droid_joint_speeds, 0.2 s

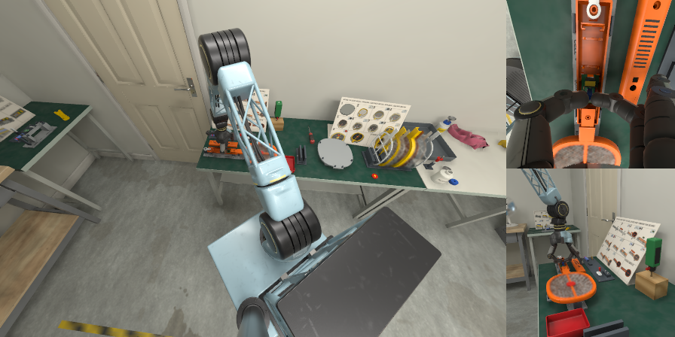R joints 7 49 -2 101 3 30 28, 729 -101 58, 1 0 -100, 77 -63 0, 2, tips 0 -15 157, 30 103 173, 0 10 159, -30 95 176. Torso joints 573. Camera -1 164 913, 48 -32 -82, -55 -83 0

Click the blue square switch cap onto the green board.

[-0.01, -0.03, 0.00, 0.02, 0.00, 0.01, 0.00, 1.00, 0.000, 0.000, 0.000, 0.000, 0.000, 0.000, 0.000, 0.000, 0.000, 0.000, 0.000, 0.000, -0.001]
